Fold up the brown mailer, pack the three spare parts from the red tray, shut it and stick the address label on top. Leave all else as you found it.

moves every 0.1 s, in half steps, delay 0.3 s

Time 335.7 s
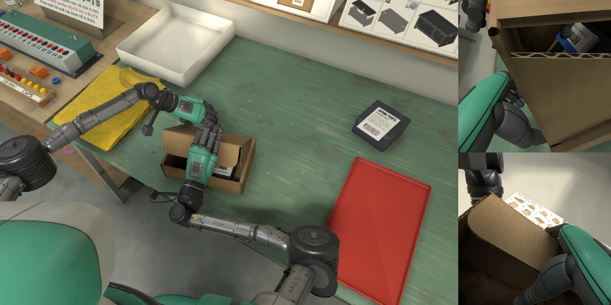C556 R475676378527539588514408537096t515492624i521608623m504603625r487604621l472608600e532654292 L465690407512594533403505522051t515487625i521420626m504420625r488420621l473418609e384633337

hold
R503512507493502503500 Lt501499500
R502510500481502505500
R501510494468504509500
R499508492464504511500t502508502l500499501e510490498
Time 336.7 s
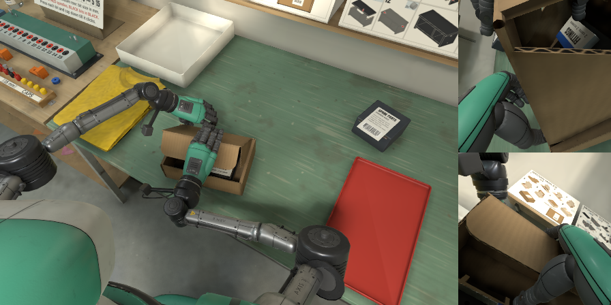C556 R474677374522564573522424561096t515491624i522606624m504600626r487597622l472607601e536652290 L465690407512594533403505522050t515485624i521421625m504420625r488420621l473418609e384633336

R495494481464500511500t500499500m500502500r500502500
R495490479464500511500t500499500m500503500r500502500 Li502500500
R499486478464498509500m500502500r500501500
R503484478466494509500e514480502 Li501501500
R507482479466492511500r500496501e518476501
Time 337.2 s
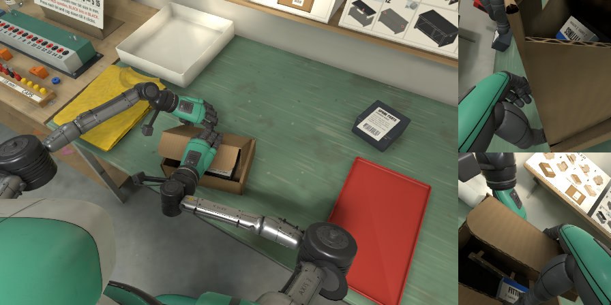C556 R472677367515588545528452583096t515485622i522608623m504604625r487602621l472607600e537649291 L465691407512594533403505523051t515485625i522419626m504420625r488420621l473418609e384634336

R507484481468494509500t500503501 Li499502500
R504490488481496505500m500494501r500493502 Li498501500
Rt499504501r500492502
Rm500492501r501491502
Rm500492501r501491502
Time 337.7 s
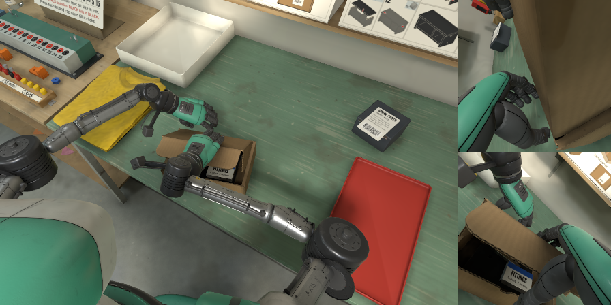C556 R473673362506597522525477594096t515485622i521608623m504608625r487605621l472607600e540645291 L465692406512594533403504523050t515485625i522420626m504420625r488420621l473418609e384634336

Rt499503501m500492501r501491502
Rm500492501r501491502
Ri501502499m500491501r501490502
hold
Rm501491502r501489502
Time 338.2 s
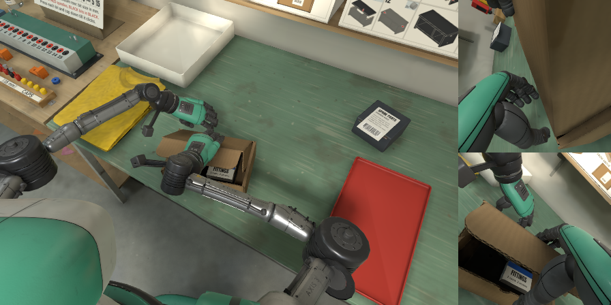C556 R473673362507597522525477594096t515486622i521606624m504606625r487604622l472607600e540645291 L465691406512594533403504523050t515485625i521420626m504420625r488420621l473418609e384634336

Rt499504501i501503499m501491502
Rt499505501m501490501
Ri500504498m500490501r501489501
Rt500504502i499501500
Rt500503501
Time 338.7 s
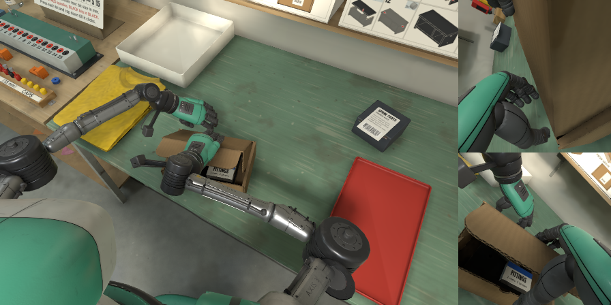C556 R473673362507597522525477594096t514487622i522607624m504605626r487602622l472607600e540645291 L465691406512594533403504523050t515485625i521420626m504420625r488420621l473418609e384634336

Rt500504501
hold
Rt499504501r500490501
hold
Rt499502500
Rt499502500
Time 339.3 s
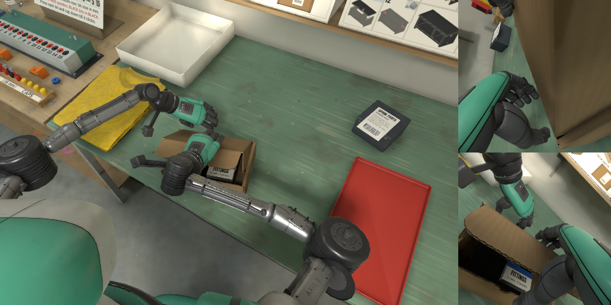C556 R473673362507597522525477594096t515491623i522608623m504604626r487600622l472607600e541645291 L465691406512594533403504523050t515485625i521420626m504420625r488420621l473418609e384634336

hold
hold
Rm501492500
Rr501491501
hold
Rt500501500
hold
hold
hold
hold
Rr500492501
Rt498501500
hold
Rm500493501r500492502
hold
hold
hold
hold
Rr501492501
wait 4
Rt500500501
Rr500492500
hold
Rt500503501m500493501
Rt499503500
hold
hold
Rt500501501
Rr501493502
hold
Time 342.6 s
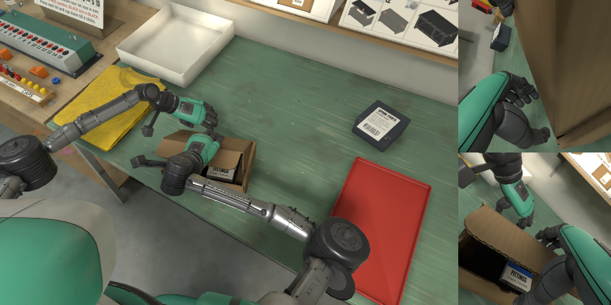C556 R473673361506597522525477594096t515489622i522608623m504604626r487600621l472607600e541645291 L465691406512594533403504523050t515485625i521420626m504420625r488420621l473418609e384634336

Rt499503500
hold
hold
hold
Rm500494500
hold
hold
Rr500493501
hold
hold
Rm501494501
hold
hold
Rr500494501
Rm500495501
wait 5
Rr501494500
hold
hold
Rr500494501
hold
R504498499493500503500m500495500 L500500498500498500500
R509488495489498504500 L499500492500494500500
R511480496487498504500 L498500490500492500500
R509478495483498505500 L498500488500492500500
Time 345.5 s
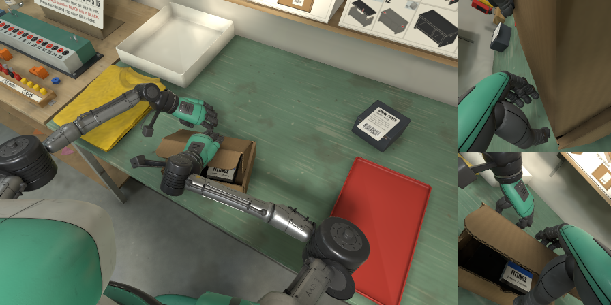C556 R473673361507597522525477594096t515491622i522608623m504604626r487601621l472607600e540645291 L465691406512594533403504523050t515485625i521420626m504420625r488420621l473418609e384634336

R504476499479500505500r500497501 L500500488500490500500
R502476500477500505500t500498500m500499500r500499501 L498500488500490500500
R500482502483500505500t500496500m500503500r500503500
Ri500499501m500507500r500510499l500499501
R500498500i500498501r500510499l500498501
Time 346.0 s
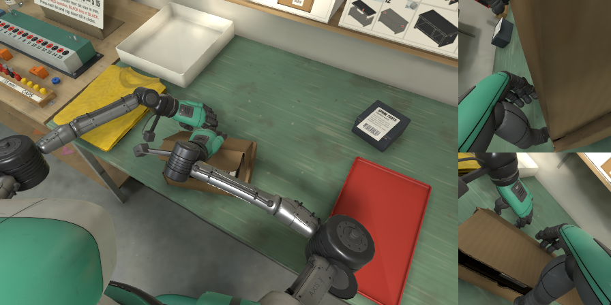C556 R475667360502600507524493597096t514491622i522608623m504599626r487596623l472607600e541642293 L465692403509594534401504515050t515485625i521420626m504420625r488420621l473418609e378633336

Rt501500501r500507499l500498502
hold
Rl500499501
hold
R498498498
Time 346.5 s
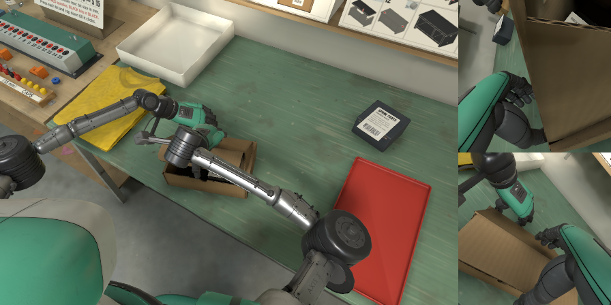C556 R475666360500600501524499597096t515487623i521606624m504606626r487606622l472605601e540641294 L465692403508594534401504514050t515485625i521420626m504420625r488420621l473418609e378633336

hold
hold
hold
R507502505500498500500
R515506508502496498500
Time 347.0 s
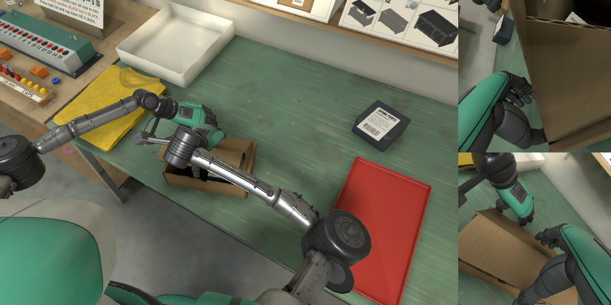C556 R474666360500600502524498597096t515487623i521606624m504606626r487606622l472604602e540641294 L465692403508594534401504514050t515485625i521420626m504420625r488420621l473418609e378633336

R513512510506496499500
R509520507512498498500t499503501i500497501m500498500r500497500l500498501
R505526509521500495500t500507502m500499500r500494500l500496502
R502526510527500494500t500511503i499496501m500498500r500495500
R502528512531500495500e511512479 L500500498
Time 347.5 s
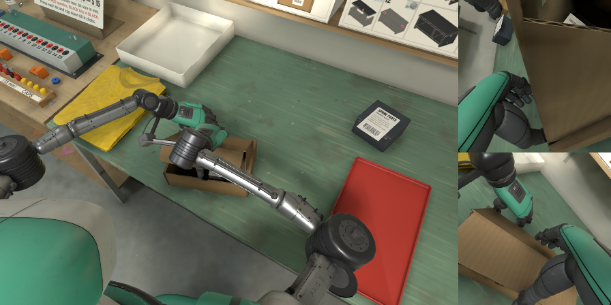C556 R477668362501600506522494597096t515487623i521606624m504606626r487606622l472604603e542642291 L465692403508594534401504514050t515485625i521421626m504420625r488420621l473418609e378633336

R504528515531500495500t500511502i500496501m500496500r500497500l500497502 Li500500499
R504524515529500494500t500510502i500496501r500497500
R502520512527500494500t500510502i500496501m500496500r500497500
R501514508517500497500t500510501i500496501m500497500r500498500l500498501 Li501499500
R501506504i500497501r500498500 Lt500501500
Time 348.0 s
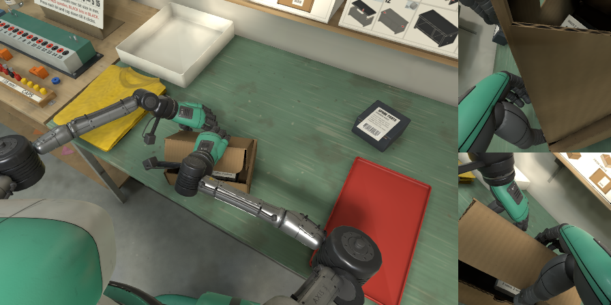C556 R478675366507594533520467592089t515497625i521600626m504601626r487599622l472599605e545646286 L465692403508594534401504514049t515485625i520421625m504420625r488420621l473418609e378633336

Rt500501500i500500501m500499500
Rt500501500i500499500r500498500l500499500 Li501499500
R502502502t500503500m500499500
R505510507492496501500
R508520511483494503500t500505500i500501499
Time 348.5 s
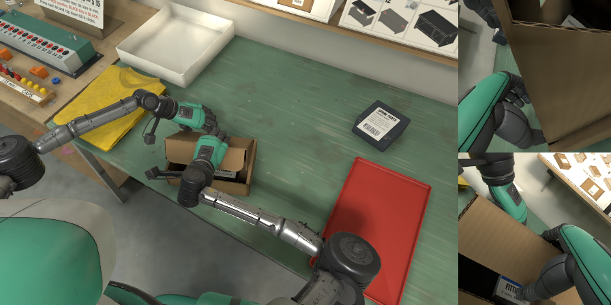C556 R478677367509591539520460589081t515502626i521597627m504599626r487596622l472597606e545648285 L465692403508594534401504514050t515486624i521421625m504420625r488420621l473418609e378633336

R507524507490496502500t499506500i500500499m500499500
R504522499t498507501i500498500
R504520499494500501500t498509501i500496500m500498500r500498500l500499501 Li501499501
R506520503484500502500t498510501i500495500
R505522507477500503500t497511500i500494500
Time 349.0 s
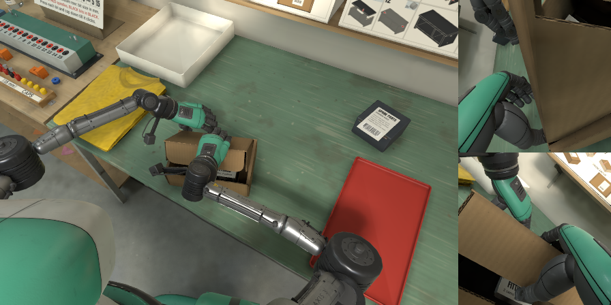C556 R479680368506593535518464592080t516502625i521597627m504598626r487596622l472596606e545648284 L465692403508594534401504513050t515486624i521421625m504420625r488420621l473418609e378633336

R505524509473500504500t497512500i500492500m500497500r500497501
R503526505473500504500t497513500i500491501m500496500e494490515 Lt500499500i501501500
R502526498475500504500i500488501m500494500r500496501
R500520488477500505500 L500500500
R499510482481500503500t501505500i500494500l500498501
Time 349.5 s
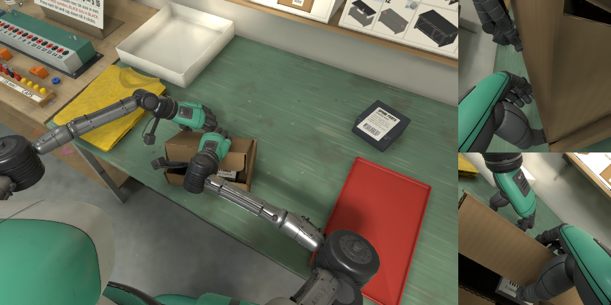C556 R479682370505597523518476595078t514505625i521598626m504598625r487595622l472595607e544646287 L465692403509594534401504513051t515486624i521420626m504420625r488420621l473418609e378633336

Rt501499500i500497500m500499501r500501500
Li501500499
R501508494r500501500 Li500500499
Rt500503500i500495501r500501500
Rt501505500i500493501m499495500r500502500
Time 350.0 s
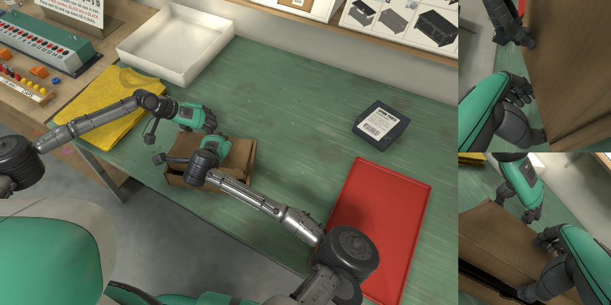C556 R479684367503599514518485597081t514503625i521598625m504599625r487594622l472593608e544646287 L465692403509594534401504514050t515485625i522421626m504420625r488420621l473418609e378633336

Rt501507500i500494501m500495500r500500499
Rt501508500
R501506496494500501500t501506501i500495501
R500508488488500502500t500504501i500496501m499496501r500498500
R497512479481500503500t500503500 Li499500501
R497514483479500503500t500501500i500496501r500499501l500501500
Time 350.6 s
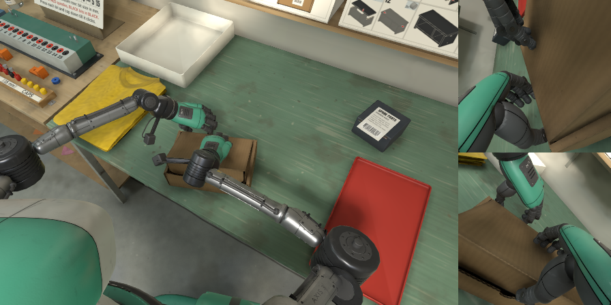C556 R479684367503599514518486597083t515502625i521598625m505600625r487595621l473593608e544646287 L465692403508594534401504514050t515485624i522421625m504420625r488420621l473418609e378633336

R500514490479500503500t500496499i500498500m500496500r500503500l500504498
R499514494481500503500t500499500m500498500r500500501l500501499
R499516494483500503500t500495500m500496501r500503500l499504498
R499512496488500502500t500497500m500494501
Rm500493501l499505498
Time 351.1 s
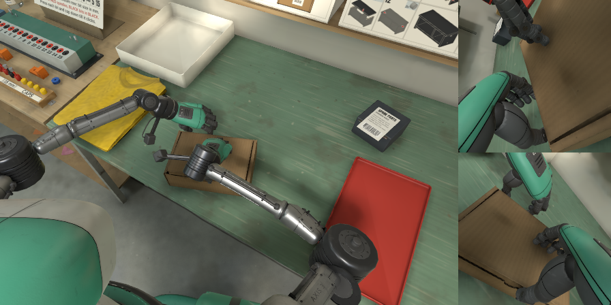C556 R479686363500600499518501598083t515500625i521597625m504601624r487595622l473593608e543646288 L465692403509594534401504514050t515485624i521421626m504420625r488420621l473418609e378633336

R499508496m500492501
R499508496496500501500m501491501
Rm501490502
Rm501490502
R499506494m500490502 L500494502500498500500
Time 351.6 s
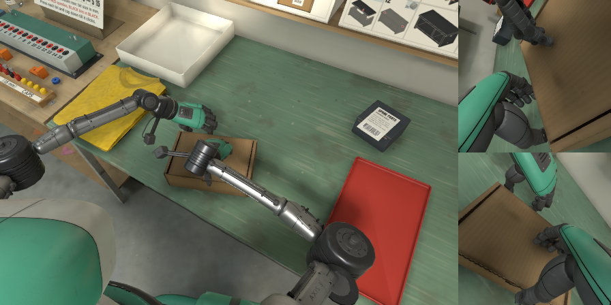C556 R478687363499600496518504598085t515497625i521597625m504599625r487597622l473596607e542646289 L465692403508594534401504514050t515485624i521421626m504420625r488420621l473418609e378633336

R499498494m500490501 L496470510500494500500
R499490496 L488442514500490500500
R500480498 L469426505500490500500e461456502
R502474498m500504500 L451428488498496502500t500503500i500497500m500498501r500497500l500497500
R513466496m500506499 L444448467489502508500t500505500i500495500m500495501r500495500l500496500
R525460494m500506499 L448468454479504517500t500505500l500496500
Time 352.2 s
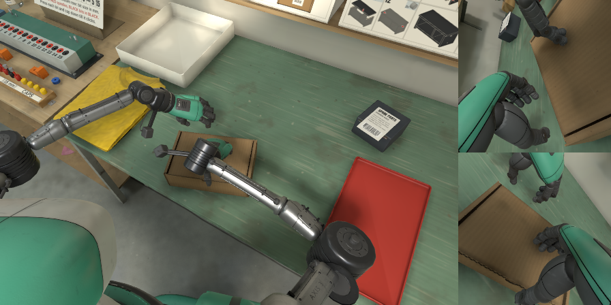C556 R478686363499600494518506598081t515497625i521597625m504589626r487597622l473596607e542645289 L463683404507594534400504509050t515485624i521421626m504420625r488420621l473418609e376630337

R533456493 L453480448473506520500
R537458494e524474488 L456482445470508522500r500499500
R533458493e524474488 L454484444468508523500
R531456495 L452484444468508523500
R533456495 L452486444470508522500e492480499
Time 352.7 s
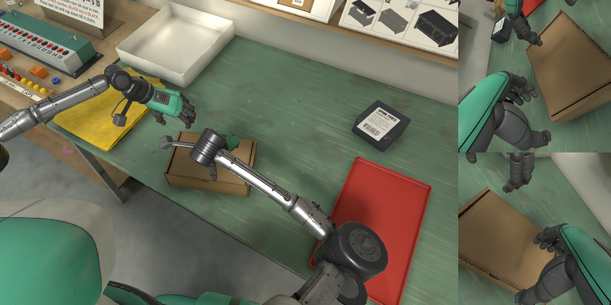C556 R485675361499600494518506598084t515497625i521597625m504596625r487597622l473596607e547640287 L447672392494598518401492512059t515490624i521416626m503415626r488416621l473413609e364620335

R531460495 L456486447473508520500
R519476497 L473492465481504515500
R506492499 L492498487491502507500
hold
R500500500 L500500500
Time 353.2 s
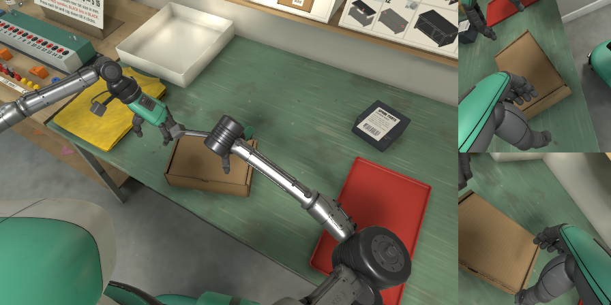C556 R493664360499600494518506598084t515497625i521597625m504596625r487597622l473596607e552635284 L435668378477597495405479521060t515491624i521416626m503415626r488415621l473413609e361616335

hold
Rt500499500i499501500m500494499r500498500
Rt500496500i497504500m500473492r500482498l500493502
Rt500493499i495507499m501453471r501453481l504466501
Rt500492498i495507498m502457455r502447456l507445480
Rr503466450l505453455
